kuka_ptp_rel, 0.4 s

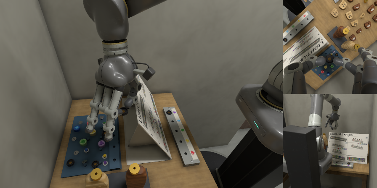R joints -21 29 -17 86 -6 84 -84, 620 132 1116, -9 15 -99, 51 85 8, 20, tips 0 -24 158, 30 95 176, 0 19 161, -30 104 173. Torso joints 807. Base. Camera 561 451 1451, 2 -77 -64, -100 -5 4

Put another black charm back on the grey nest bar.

PTP_REL {A1 -2.09, A2 -10.00, A3 2.62, A4 15.67, A5 -3.29, A6 -6.70, A7 -7.61}
GRIP(5.4)
